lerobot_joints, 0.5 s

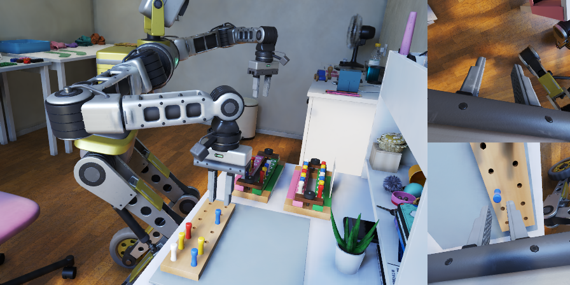R joints 111 113 -107 121 -95 96 -59, 248 -478 80, 1 1 -100, -92 38 0, 23. L joints 105 37 -92 104 104 -94 -168, 418 127 182, 0 0 -100, -83 -56 0, 39. Torso joints 228. Base. Camera 199 -1128 448, 4 94 -35, 100 -2 5
{"right_j1.pos": 110.6, "right_j2.pos": 112.8, "right_j3.pos": -106.9, "right_j4.pos": 120.8, "right_j5.pos": -95.4, "right_j6.pos": 95.6, "right_j7.pos": -58.6, "right_grip.pos": 21, "left_j1.pos": 105.2, "left_j2.pos": 36.9, "left_j3.pos": -91.8, "left_j4.pos": 104.2, "left_j5.pos": 103.7, "left_j6.pos": -94.2, "left_j7.pos": -168.3, "left_grip.pos": 36, "t1.pos": 227.6, "forward.pos": 0.0, "left.pos": 0.0, "turn_left.pos": 0.0}

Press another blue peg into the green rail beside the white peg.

{"right_j1.pos": 109.6, "right_j2.pos": 113.6, "right_j3.pos": -107.9, "right_j4.pos": 119.8, "right_j5.pos": -96.6, "right_j6.pos": 93.7, "right_j7.pos": -60.4, "right_grip.pos": 21, "left_j1.pos": 105.2, "left_j2.pos": 36.9, "left_j3.pos": -91.8, "left_j4.pos": 104.2, "left_j5.pos": 103.7, "left_j6.pos": -94.2, "left_j7.pos": -168.3, "left_grip.pos": 36, "t1.pos": 227.6, "forward.pos": 0.0, "left.pos": 0.0, "turn_left.pos": 0.0}
